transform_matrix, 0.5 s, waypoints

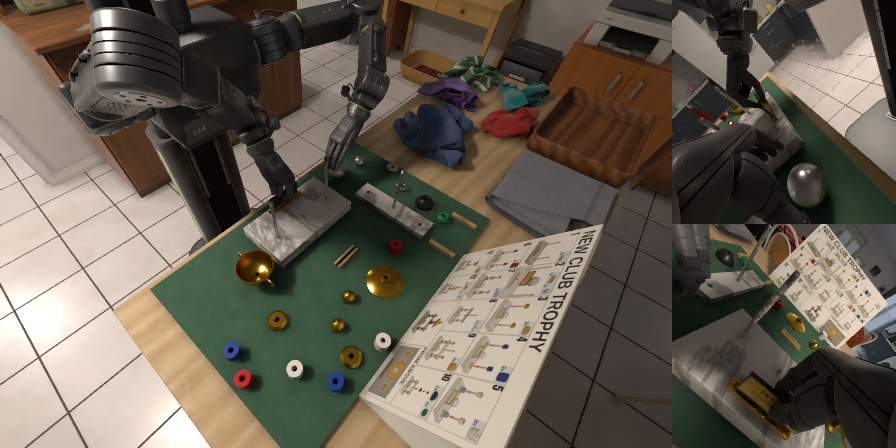R 337 -1 82, 0 -7 -100, 100 0 0, 1, tips 13 32 105, 20 44 106, 5 45 105, -8 35 47, -18 35 43. L 342 206 85, 0 0 -100, 0 100 0, 81, tips 13 10 103, 18 -89 104, 3 -90 105, -11 -90 102, -24 -88 86. Base. Camera 777 -321 657, -39 47 -79, 74 67 3
right matrix: -0.001 1.000 0.001 0.337 0.998 0.001 -0.068 -0.001 -0.068 0.001 -0.998 0.082; gripper: 0.001; thumb: 0.013 0.032 0.105; index: 0.020 0.044 0.106; middle: 0.005 0.045 0.105; ring: -0.008 0.035 0.047; little: -0.018 0.035 0.043
left matrix: -1.000 -0.003 0.002 0.342 -0.003 1.000 -0.004 0.206 -0.002 -0.004 -1.000 0.085; gripper: 0.081; thumb: 0.013 0.010 0.103; index: 0.018 -0.089 0.104; middle: 0.003 -0.090 0.105; ring: -0.011 -0.090 0.102; little: -0.024 -0.088 0.086
base: 0.000 0.000 0.000

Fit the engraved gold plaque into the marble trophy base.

right matrix: 0.033 0.999 0.026 0.337 0.997 -0.031 -0.070 0.002 -0.069 0.029 -0.997 0.074; gripper: 0.000; thumb: 0.014 0.044 0.100; index: 0.018 0.037 0.103; middle: 0.004 0.040 0.102; ring: -0.008 0.034 0.048; little: -0.018 0.034 0.044
left matrix: -1.000 -0.011 0.004 0.342 -0.011 1.000 -0.004 0.205 -0.004 -0.004 -1.000 0.084
